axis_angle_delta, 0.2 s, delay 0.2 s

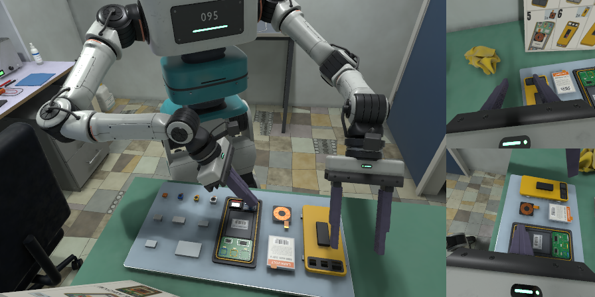R 506 -37 41, 29 48 -83, 86 -51 1, 0. L 720 86 89, 54 -32 -78, -51 -86 0, 70. Base. Camera 931 -235 585, -74 24 -62, 34 94 -6

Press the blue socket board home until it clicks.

right position: 0.0 0.0 -1.0; gripper: 0.0
base: 0.0 0.0 0.0
